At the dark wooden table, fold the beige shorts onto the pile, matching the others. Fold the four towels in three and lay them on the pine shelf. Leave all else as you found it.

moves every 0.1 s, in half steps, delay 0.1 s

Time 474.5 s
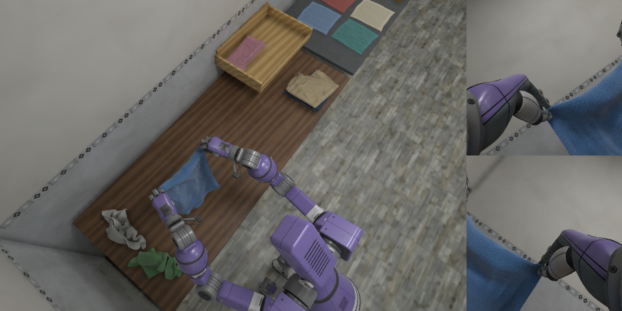C566 R472773382436570531436429529000t515539625i520555627m504552626r488547622e563816356 L430774330457571556543571444000t518462625i524446626m505447626r487453621e480814246

hold
hold
hold
hold
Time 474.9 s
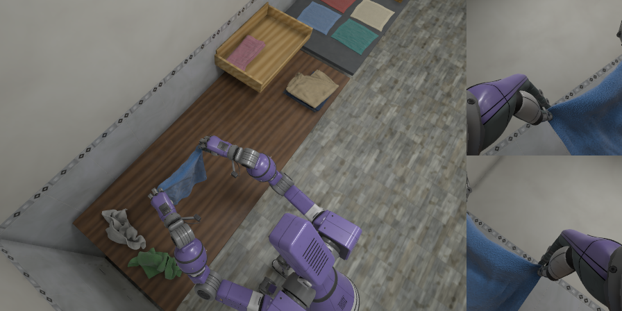C566 R471774383436571530436429530000t515539625i520555627m504552626r488547622e563816356 L429774331457571556543571444000t518462625i524446626m505447626r487453621e479814247

hold
hold
hold
hold
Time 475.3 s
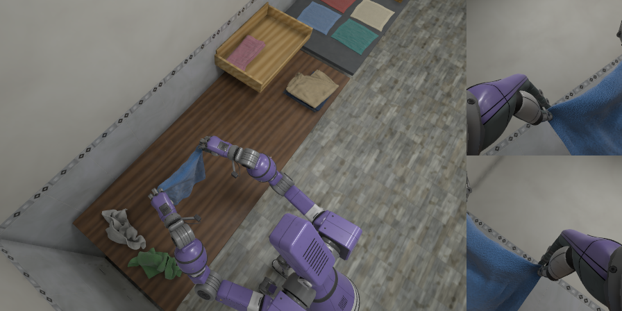C566 R471774383436571530436429530000t515539625i520555627m504552626r488547622e563816356 L429774331457571556543571444000t518462625i524446626m505447626r487453621e480814247

hold
hold
hold
hold
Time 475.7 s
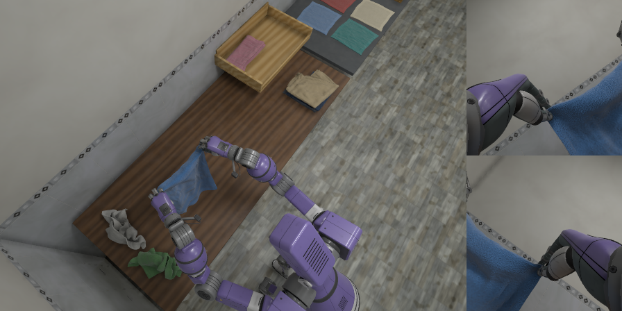C566 R471774383436571530436429530000t515539625i520555627m504552626r488547622e563816356 L429774331457571556543571444000t518462625i524446626m505447626r487453621e480814247

hold
hold
hold
hold
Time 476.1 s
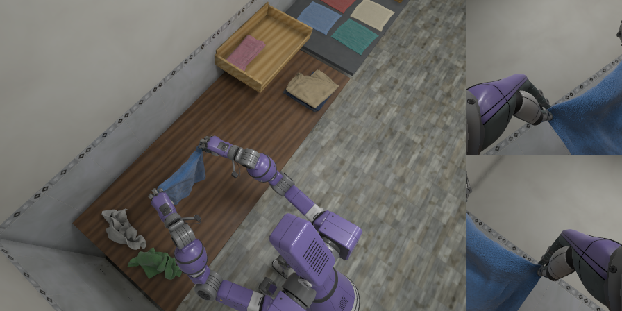C566 R471774382436571530436429530000t515539625i520555627m504552626r488547622e563816356 L429774331457571556543571444000t518462625i524446626m505447626r487453621e480814247

hold
hold
hold
hold
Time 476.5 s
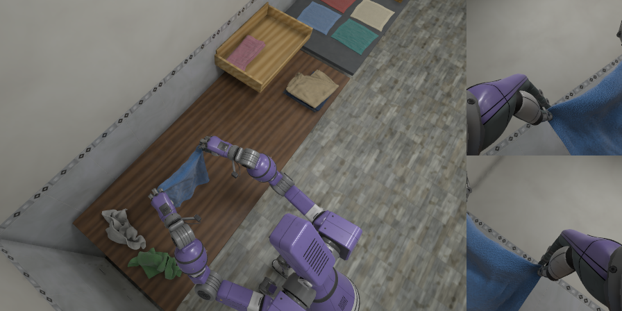C566 R471774382436571530436429530000t515539625i520555627m504552626r488547622e563816356 L429774331457571556543571444000t518462625i524446626m505447626r487453621e480814247

hold
hold
hold
hold
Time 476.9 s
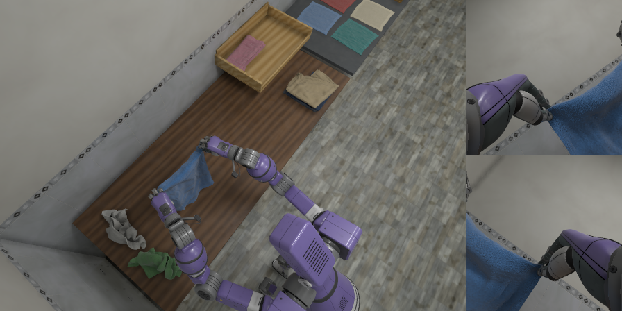C566 R471774382436571530436429530000t515539625i520555627m504552626r488547622e563816356 L429774331457571556543571444000t518462625i524446626m505447626r487453621e480814247

hold
hold
hold
hold
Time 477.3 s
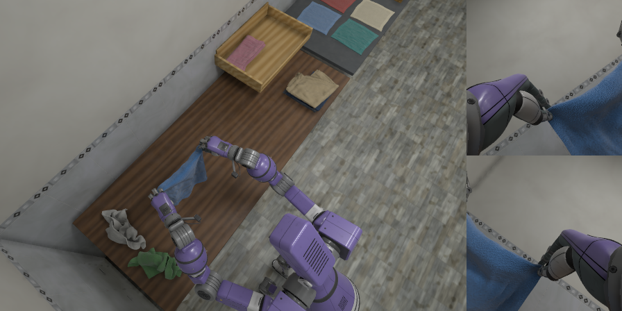C566 R471774382436571530436429530000t515539625i520555627m504552626r488547622e563816356 L429774331457571556543571444000t518462625i524446626m505447626r487453621e480814247

hold
hold
hold
hold
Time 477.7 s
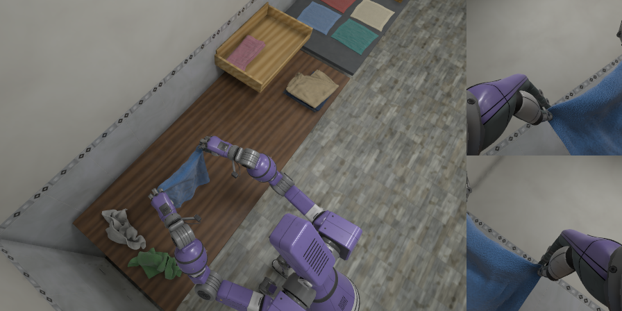C566 R471774382436571530436429530000t515539625i520555627m504552626r488547622e563816356 L429774331457571556543571444000t518462625i524446626m505447626r487453621e480814247

hold
hold
hold
hold
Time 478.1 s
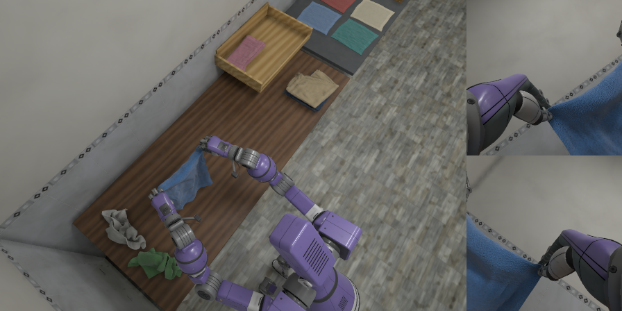C566 R471774382436571530436429530000t515539625i520555627m504552626r488547622e563816356 L429774331457571556543571444000t518462625i524446626m505447626r487453621e480814247

hold
hold
hold
hold
